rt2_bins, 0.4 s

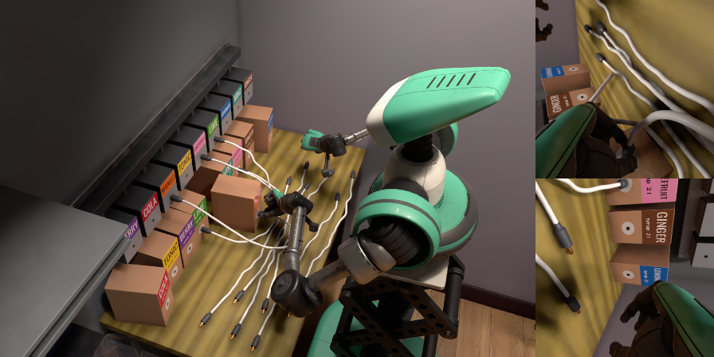R 395 -406 112, 2 -74 -67, 100 3 0, 15, tips 15 26 124, 15 69 125, 7 43 74, -10 41 66, -21 39 59. L 464 -63 59, 72 22 -66, -11 97 20, 3, tips 14 -35 125, 15 -62 126, 6 -45 62, -10 -43 56, -22 -41 51. Base. Camera 43 982 1264, 27 -68 -68, -93 -37 0

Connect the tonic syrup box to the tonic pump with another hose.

0 128 128 128 128 128 128 215 128 128 128 128 128 128 128 128 128 128 128 128 128 128 128 154 139 127 129 128 110 255 128 128 128 128 128 128 128 128 128 128 128 128 128 128 128 128 128 128
